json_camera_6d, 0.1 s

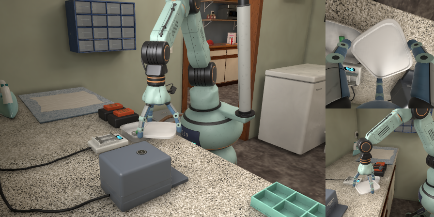R -21 64 903, 0 95 30, 34 28 -90, 139, tips 0 -78 148, 66 38 148, -68 38 147. Camera 399, 0 -95 -30
{"arm": {"position": [-0.021, 0.064, 0.903], "rotation": [0.939, -0.106, 0.326, 0.343, 0.282, -0.896], "gripper": 0.139, "thumb": [0.000, -0.078, 0.148], "index": [0.066, 0.038, 0.148], "middle": [-0.068, 0.038, 0.147]}}

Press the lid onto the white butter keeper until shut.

{"arm": {"position": [-0.042, 0.058, 0.924], "rotation": [0.837, -0.167, 0.522, 0.548, 0.252, -0.798], "gripper": 0.124, "thumb": [0.000, -0.072, 0.149], "index": [0.060, 0.034, 0.150], "middle": [-0.059, 0.032, 0.150]}}
